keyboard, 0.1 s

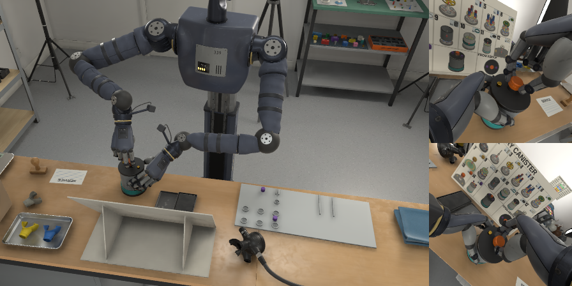R -276 971 997, 0 100 0, 9 0 -100, 19, tips 11 30 124, 24 63 125, 6 65 125, -10 41 61, -21 39 56. L -269 1037 994, -83 54 9, 10 -1 100, 87, tips 15 4 125, 22 -101 126, 5 -95 126, -12 -95 121, -28 -96 107. Base. Camera 1112, 2 66 75, 100 -3 0

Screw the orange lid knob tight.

R> e1 x15 thumb 1 0 0 ring 0 0 -1 L> x15
